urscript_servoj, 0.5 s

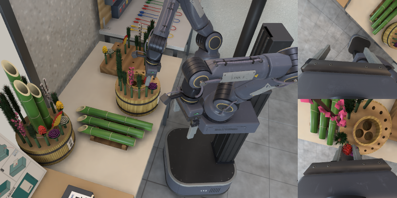R joints -16 35 30 108 -47 58 72, 397 7 244, 17 0 -98, 0 -100 0, 30. L joints -23 -15 -31 95 -28 92 5, 296 404 432, 3 1 -100, 26 -97 0, 110. Torso joints 526. Base. Camera 465 936 1142, -6 -67 -74, -100 5 3
servoj([-0.2716, 0.6177, 0.5273, 1.8822, -0.8253, 1.0076, 1.2632]) # right
rq_move(185) # right
servoj([-0.4074, -0.2576, -0.5465, 1.6579, -0.4847, 1.6137, 0.0812]) # left
rq_move(0) # left
set_torso([0.526])
set_base([0.000, 0.000, 0.0000])

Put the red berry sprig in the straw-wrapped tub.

servoj([-0.2694, 0.6166, 0.5301, 1.8807, -0.8229, 1.0101, 1.2520]) # right
rq_move(150) # right
servoj([-0.4075, -0.2566, -0.5469, 1.6573, -0.4843, 1.6134, 0.0810]) # left
set_base([0.000, 0.000, 0.0001])
